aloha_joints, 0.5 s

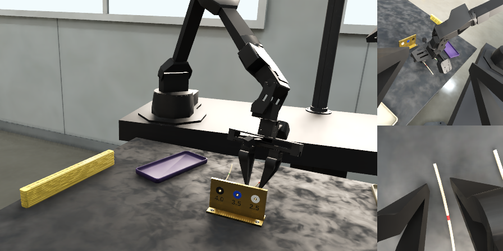R joints 46 29 99 158 -46 76, 419 -179 813, 28 -10 -96, -28 -96 2, 24. L joints 61 -10 116 43 7 137, 283 39 1107, 38 -85 -37, -91 -42 3, 66. Camera 1075 -161 1130, -93 -23 -29, -26 97 4
[1.056, -0.170, 2.024, 0.754, 0.126, 2.393, 1.00, 0.799, 0.508, 1.731, 2.764, -0.809, 1.326, 0.36]

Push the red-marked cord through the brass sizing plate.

[1.056, -0.170, 2.024, 0.755, 0.126, 2.393, 1.00, 0.798, 0.510, 1.727, 2.767, -0.814, 1.323, 0.00]
